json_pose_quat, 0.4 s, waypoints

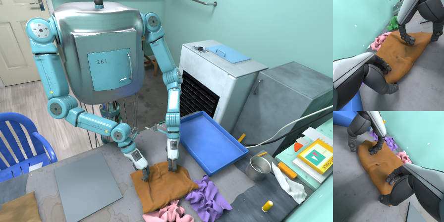R 498 -30 22, 1 1 -100, 97 24 1, 43, tips 15 18 124, 21 76 126, 4 76 125. L 524 115 21, 2 -3 -100, -92 38 -3, 44, tips 15 -17 124, 21 -76 126, 4 -76 125. Base. Camera 945 -253 814, -62 46 -64, 53 84 9
{"right": {"position": [0.498, -0.030, 0.022], "rotation": [0.000, -0.618, -0.786, -0.009], "gripper": 0.043, "thumb": [0.015, 0.018, 0.124], "index": [0.021, 0.076, 0.126], "middle": [0.004, 0.076, 0.125]}, "left": {"position": [0.524, 0.115, 0.021], "rotation": [0.000, -0.557, 0.830, -0.018], "gripper": 0.044, "thumb": [0.015, -0.017, 0.124], "index": [0.021, -0.076, 0.126], "middle": [0.004, -0.076, 0.125]}, "base": [0.000, 0.000, 0.000]}

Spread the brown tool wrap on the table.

{"right": {"position": [0.499, -0.030, 0.015], "index": [0.021, 0.076, 0.125]}, "left": {"position": [0.524, 0.115, 0.014], "index": [0.021, -0.077, 0.126]}}
